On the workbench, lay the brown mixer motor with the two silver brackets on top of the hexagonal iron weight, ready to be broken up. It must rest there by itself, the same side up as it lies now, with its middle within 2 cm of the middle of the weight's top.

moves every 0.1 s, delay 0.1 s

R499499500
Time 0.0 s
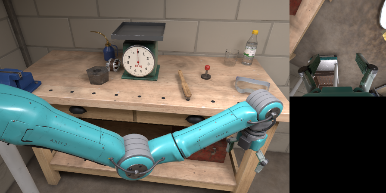C533 R583641369500600500560500420096

R496498503501500499500
R492497508501500497500
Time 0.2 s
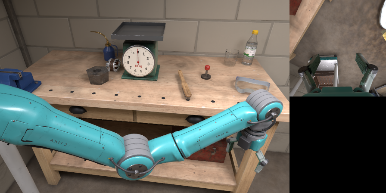C533 R582642369500600500560500420096

R485496515502500494500
R478495524504500491500
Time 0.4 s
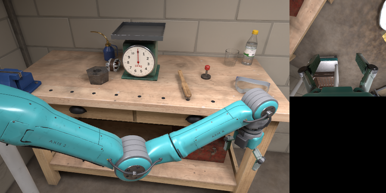C533 R580641372503600501560499420096

R471493531505499489500
R466491535505498489500
